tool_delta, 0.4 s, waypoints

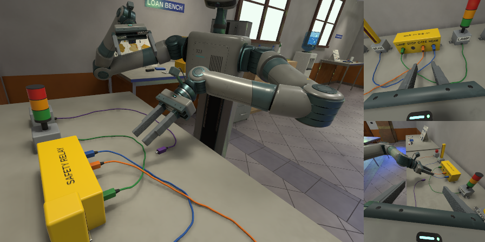R -165 104 807, 36 51 -78, -93 14 -34, 128. L -89 293 492, -63 57 -53, -65 0 76, 47. Camera 379, 4 43 90, 100 -9 0

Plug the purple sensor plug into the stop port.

R500500500500500500500 L429503433505500497500
